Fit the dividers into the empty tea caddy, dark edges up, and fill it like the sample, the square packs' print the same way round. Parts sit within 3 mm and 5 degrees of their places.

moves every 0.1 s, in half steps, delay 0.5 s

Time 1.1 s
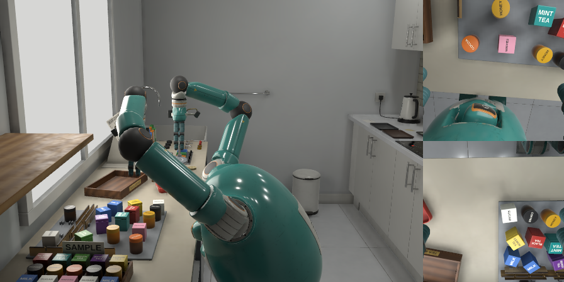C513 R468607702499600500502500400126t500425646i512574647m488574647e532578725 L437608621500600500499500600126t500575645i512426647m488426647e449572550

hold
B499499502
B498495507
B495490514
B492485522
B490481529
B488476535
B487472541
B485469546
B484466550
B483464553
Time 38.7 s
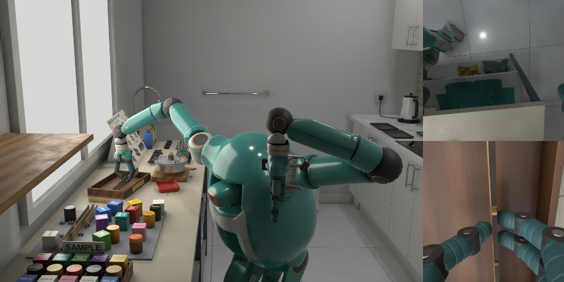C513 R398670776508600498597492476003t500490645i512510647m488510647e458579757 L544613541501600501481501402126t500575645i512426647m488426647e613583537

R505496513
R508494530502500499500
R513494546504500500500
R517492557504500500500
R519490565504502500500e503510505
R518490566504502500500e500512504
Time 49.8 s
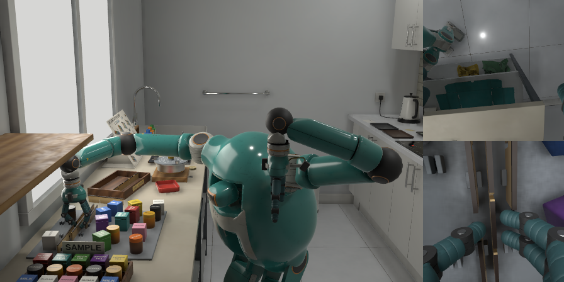C513 R377671645507600500600493499012t500485645i512513647m488514647e413609708 L544613541501600501481501402126t500575645i512426647m488426647e613582537

Rt500512493i500490494m500491495
Rt500520488i500484491m500486492
R500498500t500522488i500483491m500484492
R500486500
R500470500
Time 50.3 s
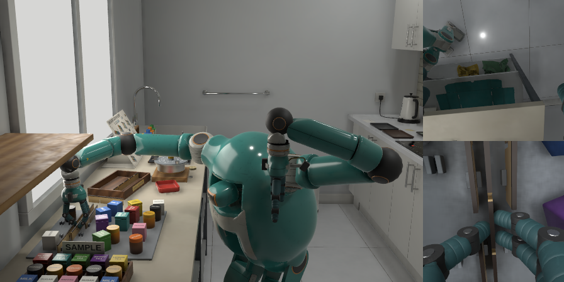C513 R377671645506600500600494499001t500489646i512507648m488508647e413609708 L544613541501600501481501402126t500575645i512426647m488426647e613582537

R500446500
R502430503
R501444522500502500500
R500468548
R502488582502504499500
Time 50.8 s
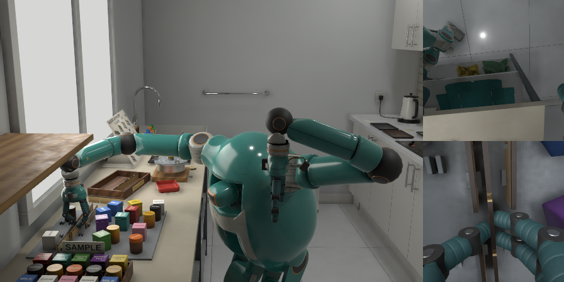C513 R377670645507600500600493499000t500491644i512506646m488506646e413608708 L544613541501600501481501402126t500575645i512426647m488426647e613583537

R504496611502506499500
R507500623500508500500
R505498624501508502500
R505498624503506501500
R505498624502506499500
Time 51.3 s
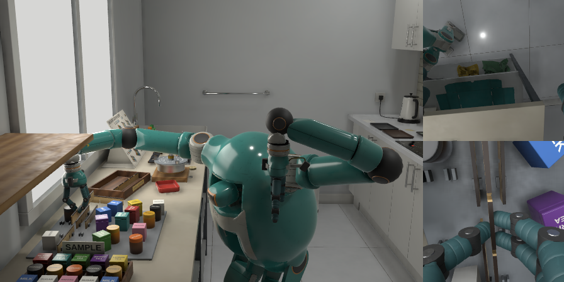C513 R377657650506600500600494498000t500491644i512506646m488506646e415603712 L544613541501600501481501402126t500575645i512426647m488426647e613582537

R503500625502508499500
R503500625502508499500
R505500624502506499500
R505498624501506502500
R505498624501508502500
